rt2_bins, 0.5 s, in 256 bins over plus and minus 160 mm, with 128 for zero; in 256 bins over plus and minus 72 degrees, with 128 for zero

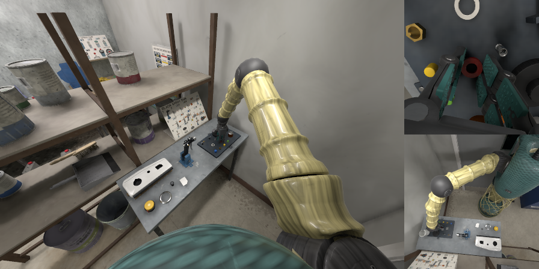R 840 -431 20, 0 -1 -100, 99 -11 0, 27. Base. Head -19 42. Camera 130 -28 800, 70 -24 -67, -32 -95 0

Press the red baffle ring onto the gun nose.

0 123 157 180 160 142 135 255 128 128 128 128 128
